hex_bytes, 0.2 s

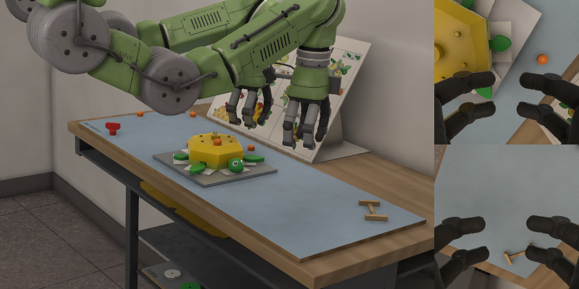R 181 393 1211, 0 100 0, 38 0 92, 40, tips 19 -28 131, 18 28 131, -18 28 131, -18 -28 131. L 91 437 1463, -1 100 -1, 46 1 89, 23, tips 18 20 130, 18 -19 131, -18 -19 130, -18 19 130. Base. Camera 522, 2 31 95, 100 -5 0

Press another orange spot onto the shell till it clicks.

800800800800800800AF18008008008008008008008008008008008007EE9E58CF7E57FC42CD17800800800800800800800800800800800800800800800
